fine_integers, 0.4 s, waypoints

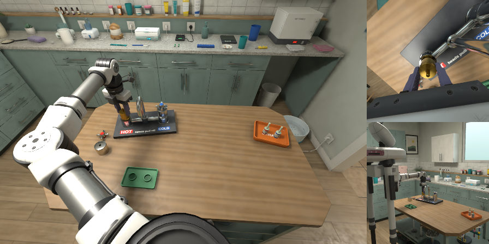R 835 230 952, 0 0 -100, -46 -89 0, 39. Base. Head -4 46. Camera 251 -6 1460, 70 -5 -72, -8 -100 0
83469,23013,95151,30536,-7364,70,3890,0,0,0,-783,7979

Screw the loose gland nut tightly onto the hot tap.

83444,23003,94785,30134,-8888,143,2902,3,0,0,-785,7977
